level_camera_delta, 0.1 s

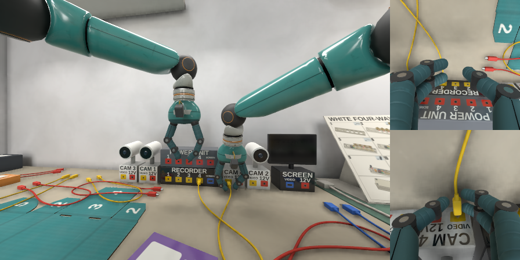R 119 186 440, 3 97 24, -99 -1 13, 16, tips 0 -17 146, 12 16 146, -12 16 147. L -29 69 367, 0 100 6, -99 0 12, 20, tips 0 19 145, 12 -18 146, -12 -18 146. Base. Head 7 0. Camera 1060, 0 0 100, 100 0 0

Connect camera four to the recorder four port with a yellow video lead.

R499499501501501500493t500505500i500496500m500498499 L500500500500500500499t500500500i500501500m500500499 B500500500
